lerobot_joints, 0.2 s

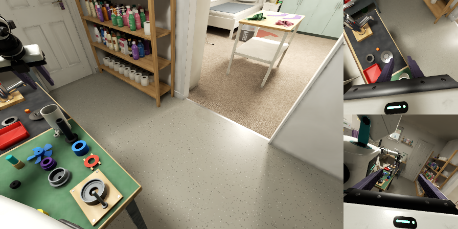R joints 22 44 41 131 -45 86 -27, 271 -198 453, 19 98 -7, 95 -16 27, 128. L joints 88 84 -81 73 -108 77 38, 463 708 180, 28 32 -91, 75 -66 0, 48. Torso joints 372. Base. Camera 147 30 524, 68 27 -69, 37 -93 0
{"right_j1.pos": 22.0, "right_j2.pos": 43.9, "right_j3.pos": 40.7, "right_j4.pos": 131.2, "right_j5.pos": -44.9, "right_j6.pos": 85.7, "right_j7.pos": -27.1, "right_grip.pos": 100, "left_j1.pos": 88.4, "left_j2.pos": 83.8, "left_j3.pos": -80.7, "left_j4.pos": 72.7, "left_j5.pos": -108.0, "left_j6.pos": 77.4, "left_j7.pos": 38.4, "left_grip.pos": 38, "t1.pos": 372.5, "forward.pos": 0.0, "left.pos": 0.0, "turn_left.pos": 0.0}

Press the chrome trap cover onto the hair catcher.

{"right_j1.pos": 22.0, "right_j2.pos": 43.9, "right_j3.pos": 40.7, "right_j4.pos": 131.2, "right_j5.pos": -44.8, "right_j6.pos": 85.7, "right_j7.pos": -27.1, "right_grip.pos": 100, "left_j1.pos": 85.7, "left_j2.pos": 84.1, "left_j3.pos": -81.1, "left_j4.pos": 65.2, "left_j5.pos": -107.6, "left_j6.pos": 73.1, "left_j7.pos": 36.6, "left_grip.pos": 38, "t1.pos": 372.5, "forward.pos": 0.0, "left.pos": 0.0, "turn_left.pos": 0.0}
